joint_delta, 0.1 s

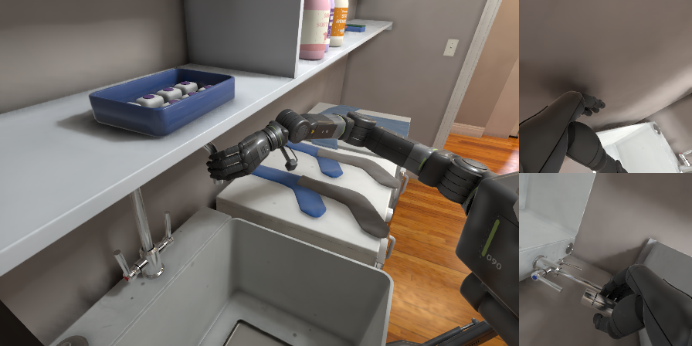R joints 109 64 -85 93 -95 29 112, 674 -325 1101, 92 -23 -31, 24 97 0, 22, tips 15 27 124, 21 64 126, 4 64 126, -12 67 122, -28 69 109. L joints 32 25 27 126 50 -88 79, 512 318 1021, 58 -77 -27, -76 -63 17, 96, tips 15 12 123, 21 -106 124, 4 -106 125, -13 -107 122, -28 -104 102. Torso joints 196. Camera 702 287 1465, -18 -83 -52, -98 20 3

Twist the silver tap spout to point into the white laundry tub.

R500501500500500500500492t500504500i500498499m500494499r500495500l500501500
